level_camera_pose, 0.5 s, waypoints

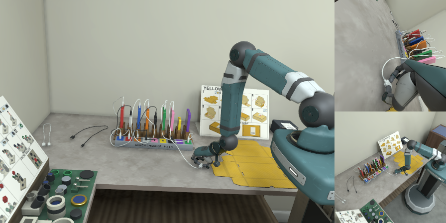R 232 707 1142, 14 94 30, -83 -5 55, 4, tips 18 33 107, 20 59 108, 6 44 63. Base. Camera 707, 4 37 93, 100 -10 0
R558677536514594530417495555004t500500500i500500500m500500500 B500500500

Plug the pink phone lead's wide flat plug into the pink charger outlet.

R558677536515582555405496531000t501516490i502484490
